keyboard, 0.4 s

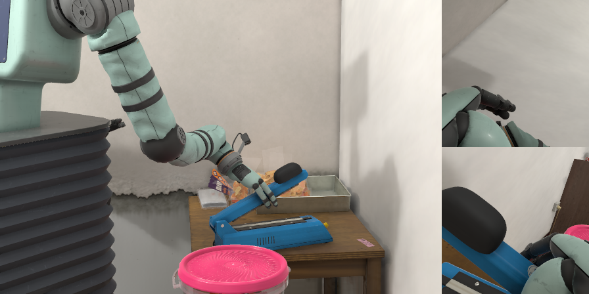R 105 482 1638, 54 82 19, 33 0 -94, 24, tips 13 18 105, 18 64 105, 4 46 106. L -312 332 1803, 36 -17 -92, -83 38 -40, 81, tips 13 10 103, 18 -89 104, 3 -89 105. Camera 597, 0 21 98, 100 2 0

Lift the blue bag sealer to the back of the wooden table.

R> x24 thumb 4 35 -17 index -1 -25 -8 middle 1 -14 -8
